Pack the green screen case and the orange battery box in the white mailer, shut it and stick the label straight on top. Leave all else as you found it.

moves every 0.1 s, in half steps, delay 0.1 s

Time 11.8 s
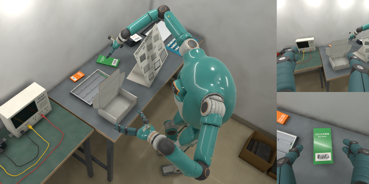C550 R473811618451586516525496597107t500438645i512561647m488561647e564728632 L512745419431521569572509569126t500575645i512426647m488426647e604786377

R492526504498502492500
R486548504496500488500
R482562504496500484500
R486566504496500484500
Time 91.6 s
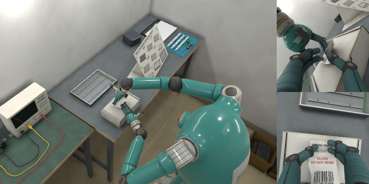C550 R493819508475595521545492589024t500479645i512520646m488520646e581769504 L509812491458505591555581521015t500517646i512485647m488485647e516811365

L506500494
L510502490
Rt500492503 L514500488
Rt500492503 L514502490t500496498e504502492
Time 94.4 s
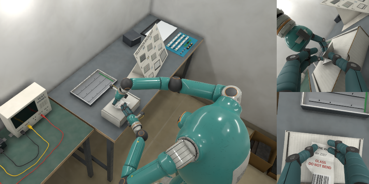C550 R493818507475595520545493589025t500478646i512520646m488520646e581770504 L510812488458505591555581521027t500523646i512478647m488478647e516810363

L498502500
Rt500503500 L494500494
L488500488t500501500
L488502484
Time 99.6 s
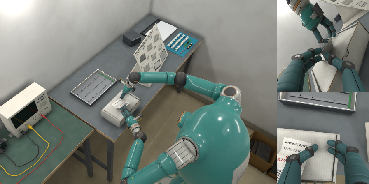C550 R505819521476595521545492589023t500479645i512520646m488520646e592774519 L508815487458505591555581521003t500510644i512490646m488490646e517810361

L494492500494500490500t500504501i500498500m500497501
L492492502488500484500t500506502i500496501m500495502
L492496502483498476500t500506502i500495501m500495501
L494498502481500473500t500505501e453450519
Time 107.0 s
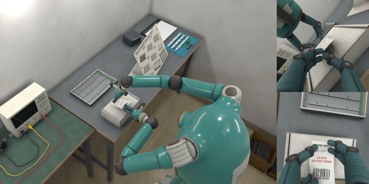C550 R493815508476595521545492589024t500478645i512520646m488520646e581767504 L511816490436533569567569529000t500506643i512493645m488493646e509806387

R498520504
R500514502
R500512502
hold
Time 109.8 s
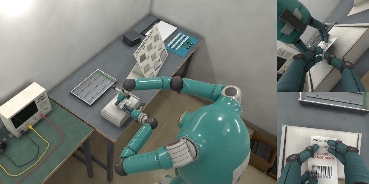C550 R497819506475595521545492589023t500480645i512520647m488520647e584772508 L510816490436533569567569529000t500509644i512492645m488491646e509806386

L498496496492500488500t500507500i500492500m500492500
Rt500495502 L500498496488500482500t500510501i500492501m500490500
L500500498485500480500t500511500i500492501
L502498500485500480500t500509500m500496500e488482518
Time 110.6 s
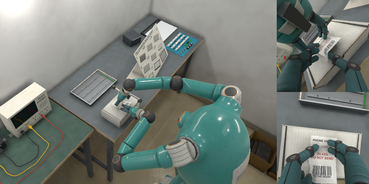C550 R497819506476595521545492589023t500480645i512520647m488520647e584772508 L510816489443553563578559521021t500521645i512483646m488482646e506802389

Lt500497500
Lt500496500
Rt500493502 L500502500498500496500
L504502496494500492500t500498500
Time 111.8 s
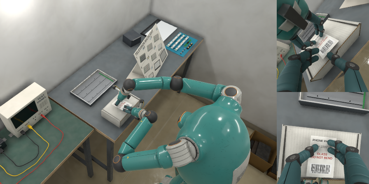C550 R497819506475595521545492589023t500479645i512520647m488520647e584772508 L514816487447558562581555519020t500519645i512483646m488482646e507802389

hold
hold
L498502502
hold
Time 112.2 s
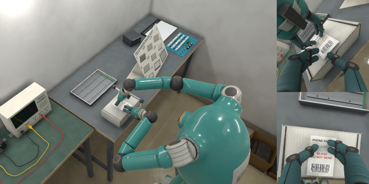C550 R497819506475595521545492589023t500479646i512520647m488520647e584772508 L514816487447558562581555519020t500519645i512483646m488482646e507803389

Rt500492502 L498502502
hold
hold
L496490490
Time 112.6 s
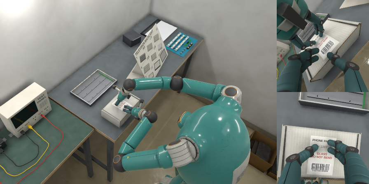C550 R497819506475595521545492589023t500479645i512520647m488520647e584772508 L514816487447558562581555519020t500519645i512483646m488482646e507803389

R500510500 L493478478
R500498500t500492502 L475474465498506500500e475468455
R504486496t500492502 L455476455498514500500t500503500i500497500m500497500e468450421
R512480488 L439474448500518498500e469434391
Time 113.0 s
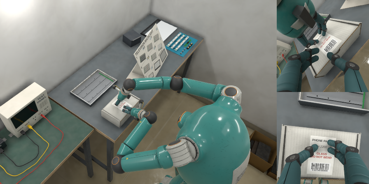C550 R497818506476595521545492589028t500474647i512520647m488520647e584771508 L510811481448558563582555516020t500519645i512483646m488482646e502796380

R522484485t500504499 L430474444500520498500t500504500i500495500m500496500e475418375
R528502483t500507498 L426474442500522500500t500503500i500496500m500496500e487404374
R526518483 L431478446500522500500t500504500i500495500m500496500e497402386
R516522488 L445482458500518500500t500504500i500495500m500496500
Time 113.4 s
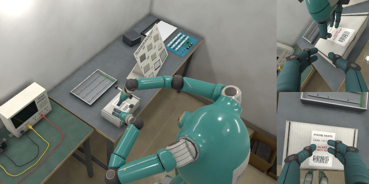C550 R502816503476595521545492589026t500476646i512520647m488520647e587774512 L495806469459558570584555503028t500524645i512478646m488478646e499777354

R506520494 L463488473500512500500t500504500m500496500
R502514498 L480492487t500505500i500495500m500495500
R502512500
Lt500505500i500495500m500495500
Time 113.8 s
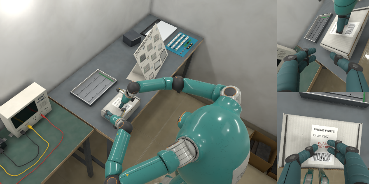C550 R503819501476595521545492589024t500479645i512520647m488520647e587776512 L489803464464558573583555497037t500528646i512474646m488473646e500769348

hold
R502510500
Lt500504500i500496500m500496500
Rt500499501
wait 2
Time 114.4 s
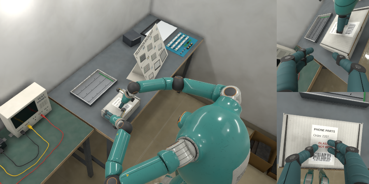C550 R503819501475595521545492589023t500479645i512520647m488520647e587776512 L489804464464558573584555497051t500535645i512467646m488467646e500769348

R502508500 Lt500503500i500496500m500496500
R504498500 Lt500503500
R508486498t500498501 Lt500504500i500496500m500496500
R518480490t500499501 Lt500504500i500496500m500496500
R527484481 Lt500504500i500496500m500496500
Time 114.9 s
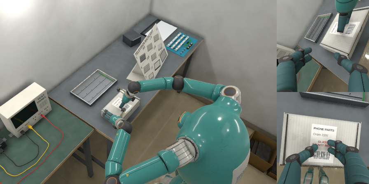C550 R505816500476595521545492589025t500478646i512520647m488520647e588776513 L489804464464558573584555497059t500539645i512462646m488462646e500769348

R531502479t500501500 Lt500505500i500495500m500495500
R529514481
R518520487e512512506
R508518494
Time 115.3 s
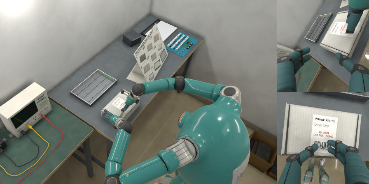C550 R511818497476595521545491589024t500479646i512520647m488520647e590778514 L489804464464558573583555497068t500543645i512458646m488458646e500769348

R502514498
R500512500
R500512500t500499500
hold
R502510502
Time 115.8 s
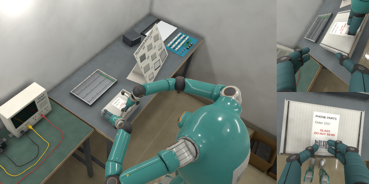C550 R511819496475595521545492589023t500480645i512520647m488520647e591779515 L489804464464558573583555497069t500544645i512458646m488458646e500769348

hold
Rt500497501
hold
hold
Rt500497501
hold
L500498500
Rt500496501
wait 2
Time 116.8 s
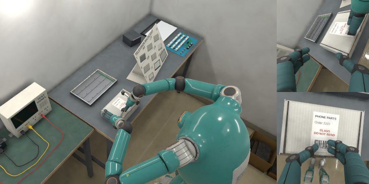C550 R511819496476595521545492589023t500480645i512520647m488519646e591779515 L489803464464558573584555497069t500544645i512458646m488458646e500769348

R502498500t500496502
R502484502t500493502i500503500m500504500
R504462514500498502500
R509448528500496506500t500497500i500504500m500504500
R519446553500490512500t500499499i500504500m500504500
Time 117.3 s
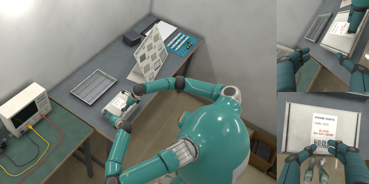C550 R512815497475595521545492589031t500474647i512521647m488522647e591778516 L489803464464558573584555497069t500544645i512458646m488458646e500769348

R526448573500486516500t500499499i500504500m500504500
R532450583499484520500t500497499i500505500m500504500e572490574
R532452585499482520500m500503500
R530454579500484518500t500496500i500505500m500505500
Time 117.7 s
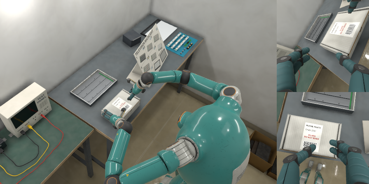C550 R517803511462591518537496593037t500472646i512526647m488526647e602775529 L489803464464558573584555497069t500544645i512458646m488458646e500769347

R526460569500486516500t500497500
R517472550500490510500t500491500i500510500m500510500
R509484530500494506500
R504492514
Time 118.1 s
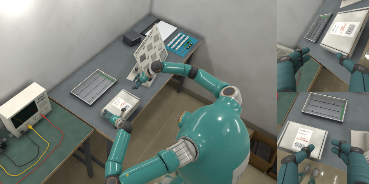C550 R522794526450586514527500596047t500468646i512531647m488531647e616774538 L489803464464558573583555497069t500544645i512458646m488458646e500769347

Rt500497500
R500500500
hold
hold
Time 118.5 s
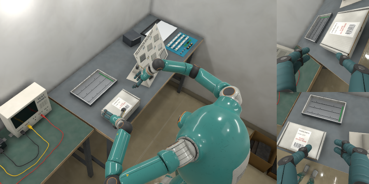C550 R523793528449585513526500597059t500461646i512538647m488538647e617774539 L489803464464558573584555497069t500544645i512458646m488458646e500769348

hold
hold
hold
hold
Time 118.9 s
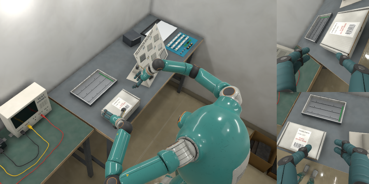C550 R523793527449585513526500597060t500461646i512538647m488538647e617774539 L489803464464558573584555497069t500544645i512458646m488458646e500769348

hold
hold
hold
hold
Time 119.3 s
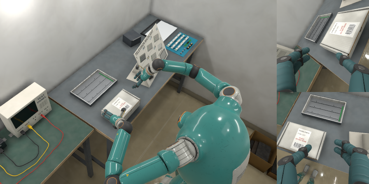C550 R523793527449585513526500597060t500461646i512538647m488538647e617774539 L489803464464558573584555497069t500544645i512458646m488458646e500769348

done
